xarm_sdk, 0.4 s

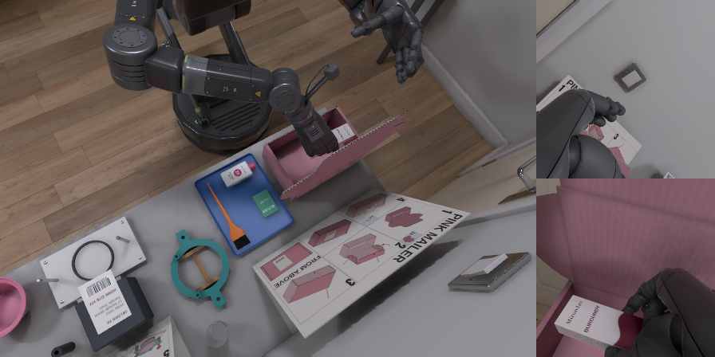R 643 -2 130, -2 48 -88, 100 -1 -3, 21, tips 16 21 124, 15 70 125, 6 45 63, -10 43 56, -22 42 50. L 607 51 402, 34 -94 5, -94 -34 0, 96, tips 15 12 123, 21 -106 124, 4 -106 125, -13 -107 122, -28 -104 102. Base. Camera 822 -371 851, -22 23 -95, 50 86 9
right.set_servo_cartesian([642.8, -2.1, 129.5, -177.9, -28.4, 88.3])
right.set_gripper_position(190)
right.move_thumb(15.6, 21.0, 124.2)
right.move_index(15.0, 69.7, 125.0)
right.move_middle(6.0, 45.2, 62.6)
right.move_ring(-9.9, 43.2, 56.0)
right.move_little(-21.8, 41.5, 50.5)
left.set_servo_cartesian([606.7, 51.4, 402.3, -2.8, -86.9, 112.7])
left.set_gripper_position(850)
left.move_thumb(15.0, 12.0, 123.1)
left.move_index(21.1, -105.6, 124.2)
left.move_middle(4.0, -106.2, 125.3)
left.move_ring(-12.6, -106.9, 121.5)
left.move_little(-28.1, -104.4, 102.2)
base.move(0.0, 0.0, 0.0)

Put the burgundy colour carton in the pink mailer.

right.set_servo_cartesian([644.5, 5.2, 129.1, -178.2, -29.0, 90.5])
right.set_gripper_position(65)
right.move_thumb(16.6, 30.0, 122.2)
right.move_index(16.1, 60.8, 123.0)
right.move_ring(-10.0, 43.4, 55.9)
right.move_little(-21.3, 41.0, 50.8)
left.set_servo_cartesian([606.0, 51.4, 402.9, -4.3, -86.8, 114.2])
base.move(0.1, -0.2, 0.0)
